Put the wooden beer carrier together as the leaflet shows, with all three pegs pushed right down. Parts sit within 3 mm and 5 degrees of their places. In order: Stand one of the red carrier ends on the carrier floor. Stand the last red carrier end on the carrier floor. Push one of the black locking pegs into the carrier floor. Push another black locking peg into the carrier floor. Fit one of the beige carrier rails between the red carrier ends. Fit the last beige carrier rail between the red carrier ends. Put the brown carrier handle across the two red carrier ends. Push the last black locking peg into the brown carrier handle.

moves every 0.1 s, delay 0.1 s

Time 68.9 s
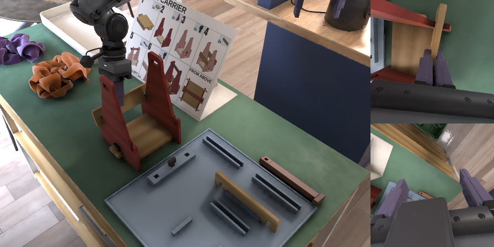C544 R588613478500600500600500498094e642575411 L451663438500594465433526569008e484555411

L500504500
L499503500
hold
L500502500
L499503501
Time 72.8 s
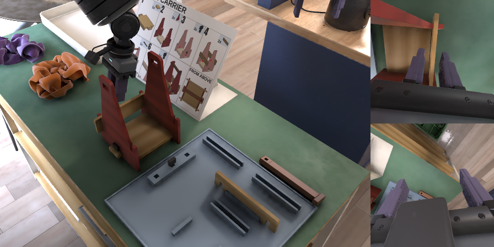C544 R588613478500600500600500498094e642575410 L452653437480597487440499580028e471553382

L520484476500523499500
L527492474500525499500
L534500472501525499500
L539505470501524500500
L543510470500523500500
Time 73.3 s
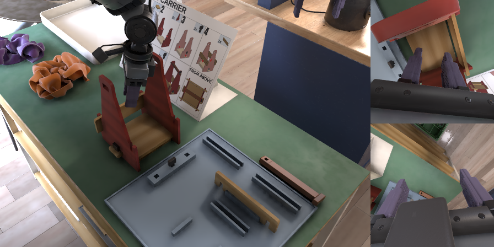C544 R588613478500600500600500498094e642575410 L466647424477597498481498598036e462537368

L544513470500523500500
L544515471501522500500
L544516472501520500500
L545516473500519500500
L545516473500518500500
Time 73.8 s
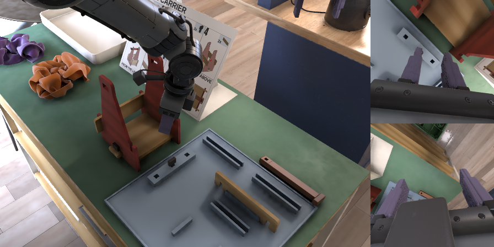C544 R588613478500600500600500498094e642575410 L491655408477597508523497597036e462536361

L545516472500518500500
L544516472500517500500
L543515473500517501500
L543515471500517501500
L543514469500516500500
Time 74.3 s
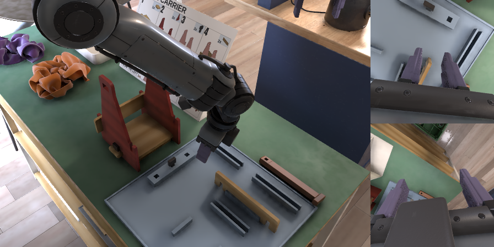C544 R588613478500600500600500498094e642575410 L516664393480597514553499585036e468546356

L540513468500515500500
L534511469500512501500
L526509472500509501500
L514505484500506500500
L504501496500502500500
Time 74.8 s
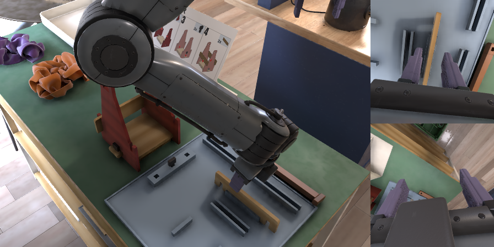C544 R588613478500600500600500498094e642575410 L535670377484597517571500570036e479559354

hold
hold
L499509500
L499517501
L500518501
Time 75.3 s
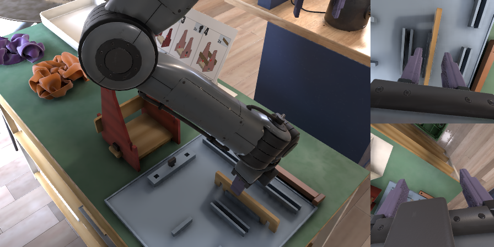C544 R588613478500600500600500498094e642575410 L535673378483597517572500570036e481561353

L499516501
L498516501
L499515501
L500509500
L500502500
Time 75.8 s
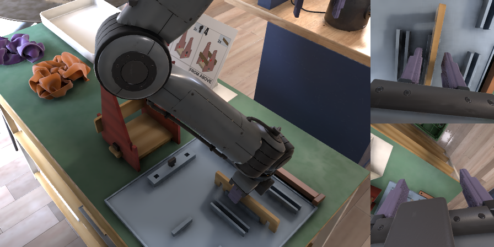C544 R588613478500600500600500498094e642575410 L535681378483597517572500570036e484564353

hold
L499500500500499500464
L500500500
hold
hold
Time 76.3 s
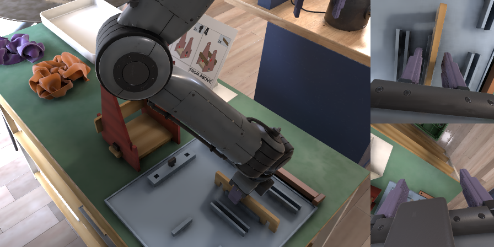C544 R588613478500600500600500498094e642575410 L535681378483597517571500570036e485564353

hold
hold
hold
hold
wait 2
L500494500
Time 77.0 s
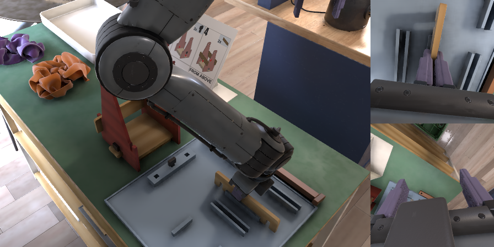C544 R588613478500600500600500498094e642575410 L535681378483597517571500570008e485564353

L500487500
L500485500500500500500
L501487500
L501492500
hold
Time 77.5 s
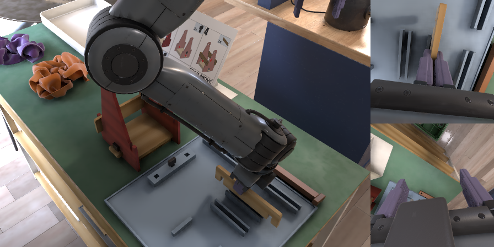C544 R588613478500600500600500498094e642575410 L535675378483597517571500570008e482562353

hold
L500500500
L498498502500502500500
L490491509500509502500
L481485516500517504500
L475482520500521504500
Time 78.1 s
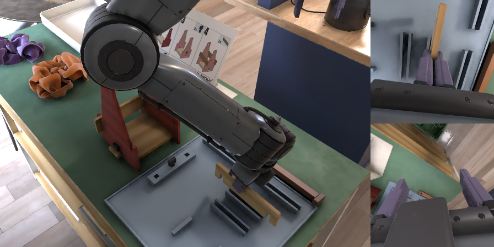C544 R588613478500600500600500498094e642575410 L533673379483597518575501566008e480560355

L475482521500523504500
L475484521500523504500
L475485521500523504500
L474485521500523504500
L474486521500523505500
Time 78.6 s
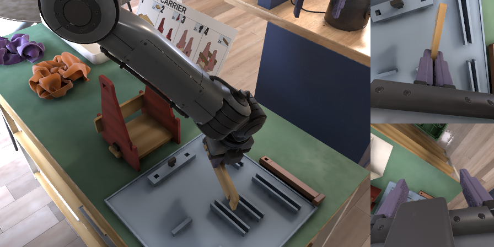C544 R588613478500600500600500498094e642575410 L519664391485596525596508528008e468547364

L473487522500523505500
L474488523500523504500
L473489524500523503500
L473490524500523504500
L473492523500523504500
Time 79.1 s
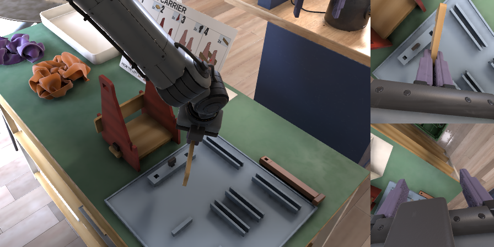C544 R588613478500600500600500498094e642575410 L504657403489595531597516484008e459532372

L473495524500523504500
L473498525500523504500
L474501525500523503500
L476504523500521503500
L480506520500517503500
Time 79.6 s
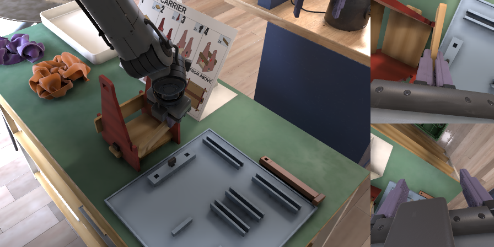C544 R588613478500600500600500498094e642575410 L489655416497594534579523444008e456522376

L489504512500510502500
L497501504
hold
hold
hold
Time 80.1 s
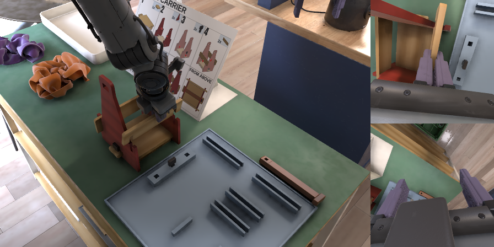C544 R588613478500600500600500498094e642575410 L483657421500594534568525431008e456522377

L500502499
L500505498
L500506499
L500505500
L500505500
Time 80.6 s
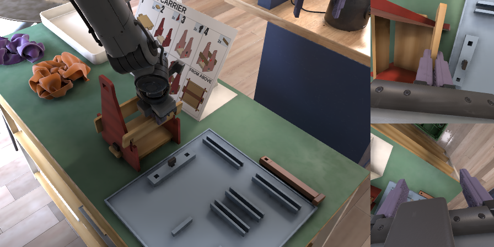C544 R588613478500600500600500498094e642575410 L483659420500594534568525431008e457524376

L500505500500501501500
L500506500
L500506500500500500500
L500505500
L500505500
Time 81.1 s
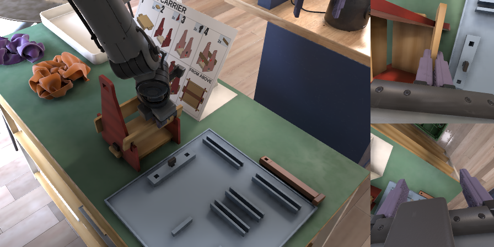C544 R588613478500600500600500498094e642575410 L483662420500594534568525431008e458527376

L500505500
L500505500
L500505500
L500505500
hold
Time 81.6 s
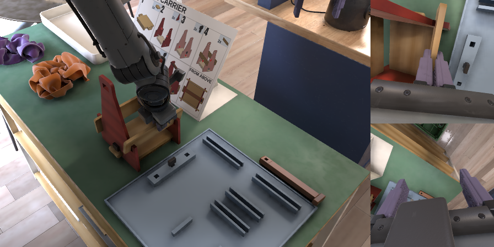C544 R588613478500600500600500498094e642575410 L483665420500594534568525431008e459530376

L499502499
L500502499
L501502498
L502503498
L502503497499500499500
L502503497497500497500
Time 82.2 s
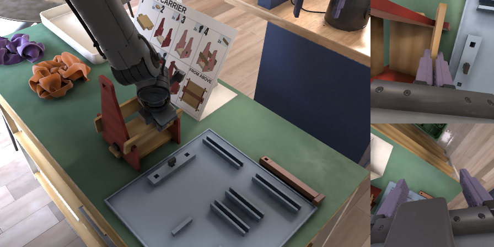C544 R588613478500600500600500498094e642575410 L483665420499594535568526431008e459530376

L502503498495500495500
L501502499492500493500
L501503499491500492500
L500504500491500492500
L500504500492500493500
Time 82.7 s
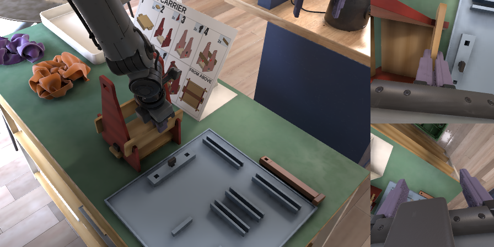C544 R588613478500600500600500498094e642575410 L484666420509596525569511429008e459530378

L500505500495500496500
L500505501498500498500
L500505501499500499500
L499505500
L500506500
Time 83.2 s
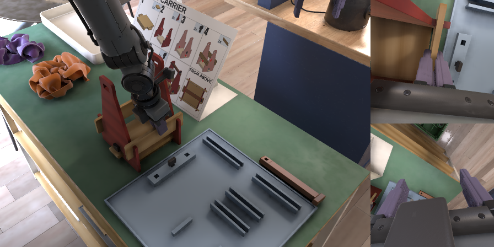C544 R588613478500600500600500498094e642575410 L484669420517597517570500428008e460532380

L500506500
hold
L500500500
L500500500
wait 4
L499500500500500500520
hold
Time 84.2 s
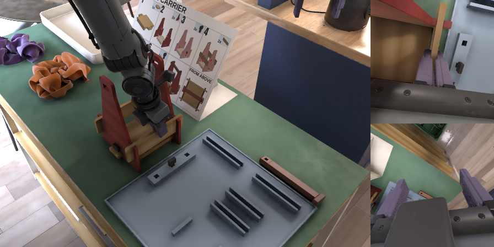C544 R588613478500600500600500498094e642575410 L484671420517597517570500428008e460534380

hold
hold
hold
hold
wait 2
L499485499
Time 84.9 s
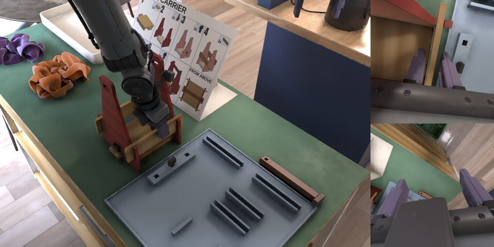C544 R588613478500600500600500498094e642575410 L484671420517597517570500428028e460534380

L500469497
L508465492499504502500
L523469487497508504500
L532475484497510505500
L533481484497511506520
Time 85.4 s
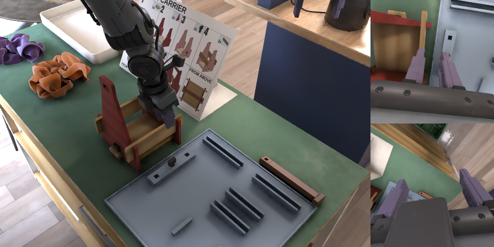C544 R588613478500600500600500498094e642575410 L490655416514598513564501423028e456522379

L526488487497508505500
L519493492498506503534
L516494493498505502500
L519494491498506502500
L529493487497509504500
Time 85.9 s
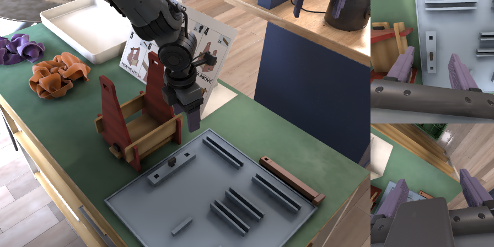C544 R588613478500600500600500498094e642575410 L503650410508599507552502415062e456521379

L540492482495512506500
L548493480494514506500
L549496479494515505500
L549499479495515505500
L550502479495515505500
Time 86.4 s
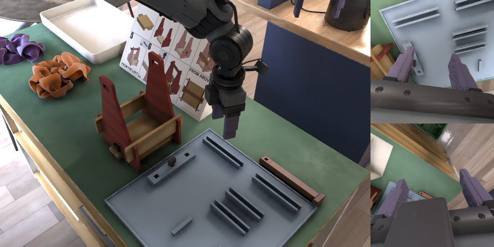C544 R588613478500600500600500498094e642575410 L526646401499600497530497405062e461535382

L551506480494515504500
L551509481494515503500e552557522
L550511481495516503500e558548531
L550514481495516503500e562538537
L549517482495515502500e565528539
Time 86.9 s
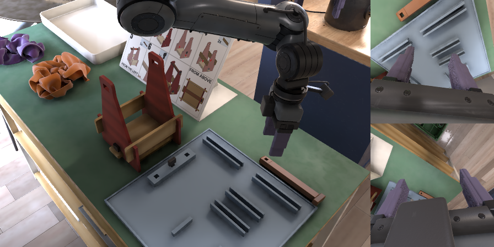C544 R588613478500600500600500498094e642575411 L554650391491599489501489401062e485564394

L548519482495515502500e565520536
L546520482495517501500e564513531
L546522482495518499500e564507528
L544526484496519498500e560505518
L542528485496520497500e553506504
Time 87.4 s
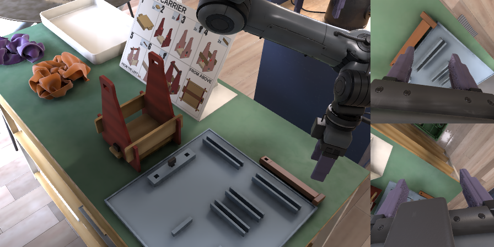C544 R588613478500600500600500498094e642575410 L581662382486598485469481407062e520574414

L533527487497521496500
L520525491499523494500
L501518498500522493500
L487511502501519493500
L488505503501511495500
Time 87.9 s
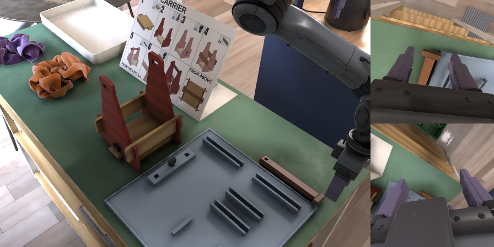C544 R588613478500600500600500498094e642575410 L592675378489599488433483428062e538576416

L495501501
hold
hold
L498509499
L498517498
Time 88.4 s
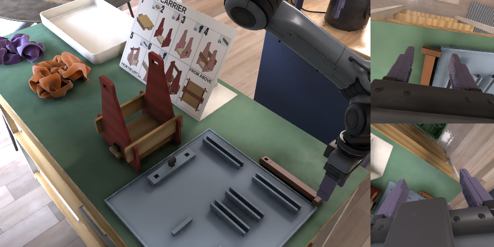C544 R588613478500600500600500498094e642575410 L589676378491599489428486432062e534574418

L498519497
L498517499
L497516500
L497515500
L498509500
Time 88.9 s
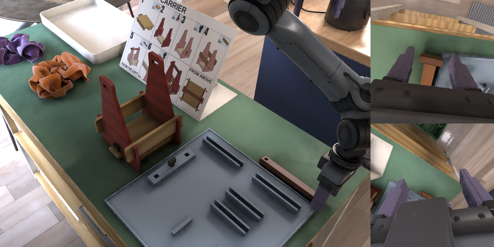C544 R588613478500600500600500498094e642575410 L588686378491599489428486432062e536576416

hold
L500500500
L500500500500500500460
L500500500500500500460
L500500500500500500460
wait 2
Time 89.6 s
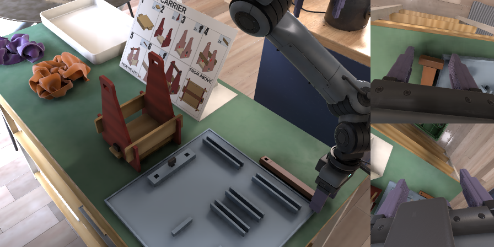C544 R588613478500600500600500498094e642575410 L587688378491599489428486432061e537576415

L500500500500500500460
L500500500500500500490
L500500500500500500490
L500500500500500500490
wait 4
L500493500
L500485500
L500483500
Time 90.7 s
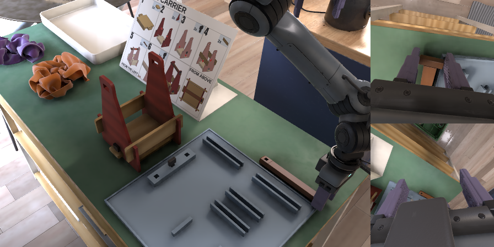C544 R588613478500600500600500498094e642575410 L587686378491599489428486432043e537576416

L500485500
L500491501
hold
L500499500
Le498502497
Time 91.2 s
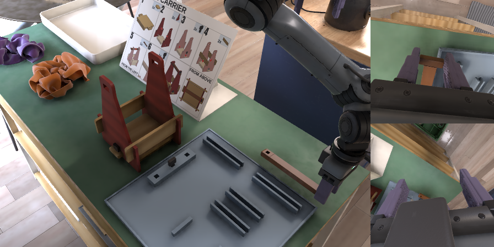C544 R588613478500600500600500498094e642575410 L587680378491599489428486432043e534574418

hold
hold
L491494514501496500500
L482488530501492500500
L475483540501489500500
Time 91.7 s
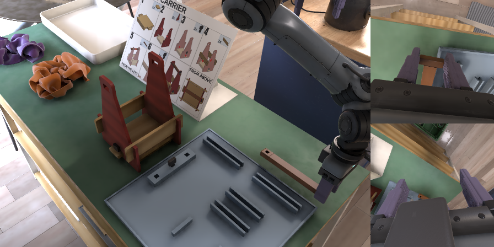C544 R588613477500600500600500498094e642575410 L586679380491599489430486430043e532574418

L474481541502488500500
L473479540502487500500
L472478540502485500500
L472476540502484501500
L473474539502484501500
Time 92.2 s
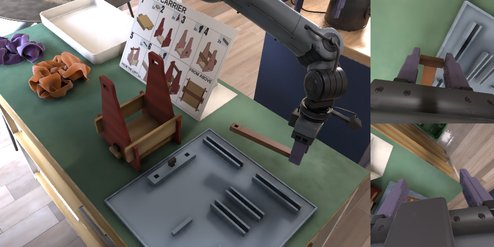C544 R588613478500600500600500498094e642575410 L571668401494599491449489415043e511562426

L475473538503484500500
L475472538503483500500
L476470538502483500500
L478469539502482500500
L479469539503481501500
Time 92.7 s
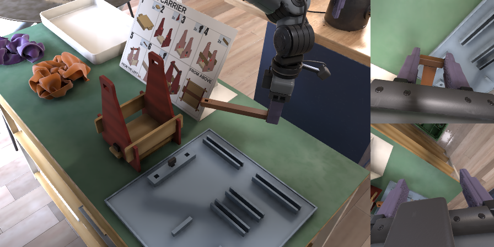C544 R588613478500600500600500498094e642575410 L556652422496600494478493403043e492548428

L480469539503481501500
L482469540503480500500
L482470541503480500500
L481473543503480501500
L480476544502479501500
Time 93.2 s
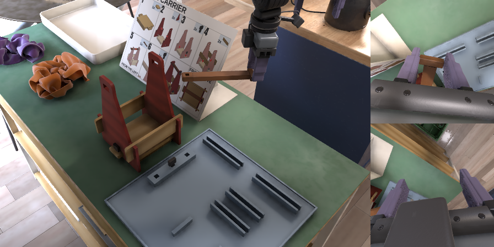C544 R588613478500600500600500498094e642575410 L545635444498600498516498401043e482535427

L478481545503478500500
L474486545503479500500
L470494543503479500500
L467500541503480501500
L467507533503483501500
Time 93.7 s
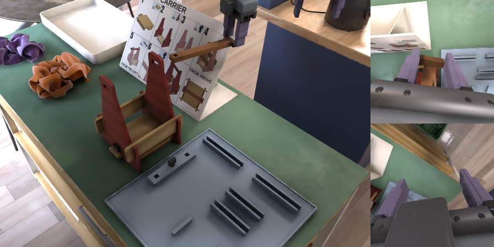C544 R588613478500600500600500498094e642575410 L530626468497600502554503416043e478528427

L471510525503487501500
L483507513502493500500
L495502504
hold
hold
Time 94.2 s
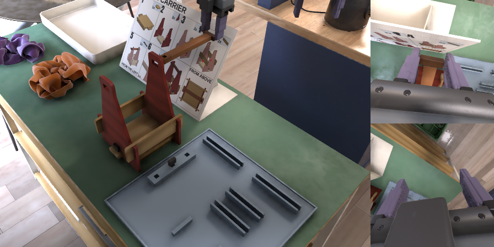C544 R588613478500600500600500498094e642575410 L518629479496600505570506429043e477528426

L498500497499500501500
L495500494
L494500493
L493500493
L493500494
